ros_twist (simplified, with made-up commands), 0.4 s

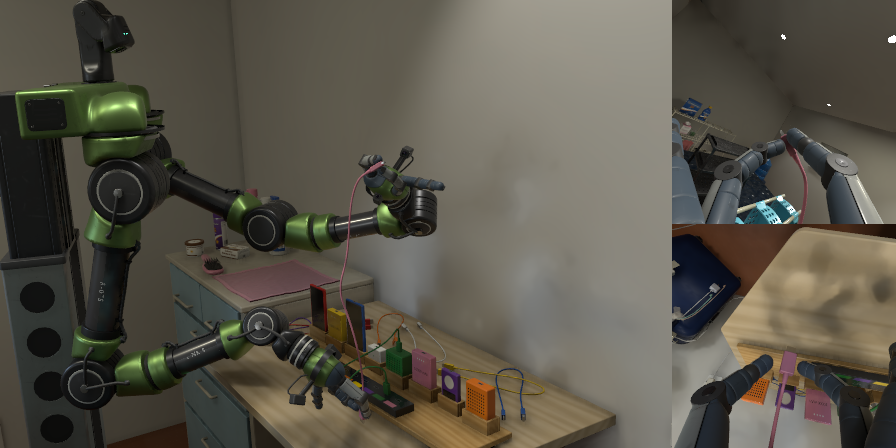R 453 -334 96, 55 3 -83, -42 88 -24, 66, tips 0 -20 145, 12 104 128, -12 21 147. L 520 -341 559, -29 -85 45, -76 48 43, 48, tips 0 11 149, 12 -103 128, -12 -5 144. Base. Camera 161 -1550 748, 21 95 -23, 97 -23 -5

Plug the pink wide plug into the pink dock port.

right_twist: {linear: {x: 0.003, y: 0.000, z: 0.000}, angular: {x: 0.00, y: 0.00, z: 0.00}}
right_gripper: {position: 0.066}
right_thumb: {thumb_x: 0.000, thumb_y: 0.000, thumb_z: 0.000}
right_index: {index_x: 0.000, index_y: 0.000, index_z: 0.000}
right_middle: {middle_x: 0.000, middle_y: 0.000, middle_z: 0.000}
left_twist: {linear: {x: 0.000, y: 0.000, z: 0.000}, angular: {x: 0.00, y: 0.00, z: 0.00}}
left_gripper: {position: 0.033}
left_thumb: {thumb_x: 0.000, thumb_y: 0.000, thumb_z: 0.000}
left_index: {index_x: 0.000, index_y: 0.000, index_z: 0.000}
left_middle: {middle_x: 0.000, middle_y: 0.000, middle_z: 0.000}
cmd_vel: {linear: {x: 0.000, y: 0.000}, angular: {z: 0.000}}
